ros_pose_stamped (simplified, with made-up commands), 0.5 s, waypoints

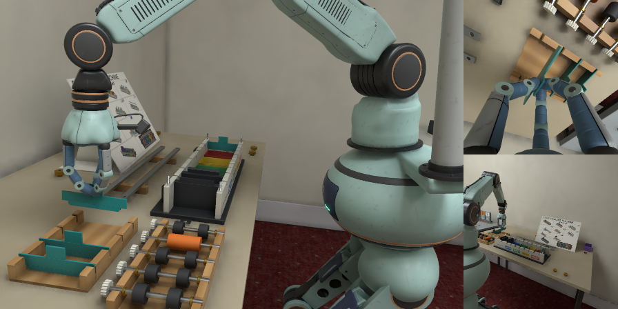R 533 279 109, 1 0 -100, 1 100 0, 0, tips 0 -10 145, 5 4 145, -5 4 145. Base. Camera 222 853 368, 10 -96 -28, -99 -12 7
pose: {position: {x: 0.5326, y: 0.2795, z: 0.1093}, orientation: {x: 0.003, y: 1.000, z: 0.002, w: 0.003}}
gripper: {position: 0.0000}
thumb: {thumb_x: 0.0000, thumb_y: -0.0097, thumb_z: 0.1454}
index: {index_x: 0.0054, index_y: 0.0036, index_z: 0.1452}
middle: {middle_x: -0.0051, middle_y: 0.0036, middle_z: 0.1453}
base: {forward: 0.0000, left: 0.0000, turn_left: 0.000}

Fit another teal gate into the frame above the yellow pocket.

pose: {position: {x: 0.5105, y: 0.0930, z: 0.1336}, orientation: {x: 0.004, y: 1.000, z: -0.005, w: 0.004}}
gripper: {position: 0.0176}
thumb: {thumb_x: 0.0000, thumb_y: 0.0093, thumb_z: 0.1334}
index: {index_x: -0.0178, index_y: -0.0105, index_z: 0.1262}
middle: {middle_x: 0.0180, middle_y: -0.0100, middle_z: 0.1262}
base: {forward: 0.0000, left: -0.0002, turn_left: 0.000}
